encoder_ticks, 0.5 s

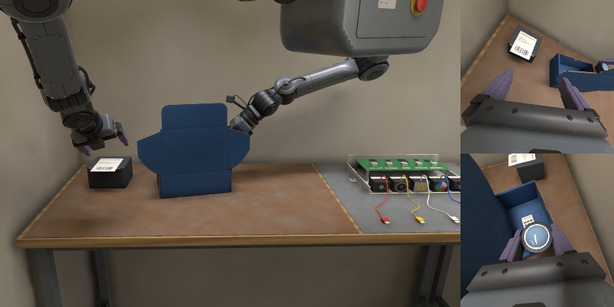R joints 43 32 -81 93 -20 -20 -124, 486 25 134, 38 63 -67, 85 -52 -1, 54. L joints 49 84 -93 104 -2 7 -96, 472 397 201, 63 -44 -64, -39 -89 23, 94. Torso joints 629. Base. Camera -525 666 522, 78 -53 -33, -56 -83 1
2537,2417,1123,3108,1820,1819,633,54,2610,3007,992,3229,2027,2123,958,94,629,0,0,2048

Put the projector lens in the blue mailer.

2610,2187,1096,2846,1756,1932,581,45,2610,3007,992,3229,2027,2124,958,94,629,0,0,2048
